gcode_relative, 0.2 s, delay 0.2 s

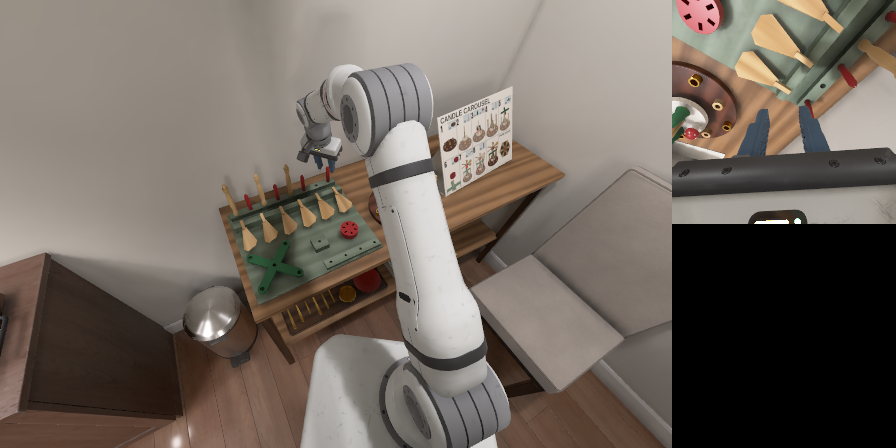R 665 271 204, 22 -8 -97, 28 96 -2, 32. Camera -2 159 776, 61 7 -79, 12 -99 0

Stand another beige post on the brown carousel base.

G91 G1 X4.8 Y46.2 Z-3.0 A-0.3 B-0.8 C6.6 S32.0
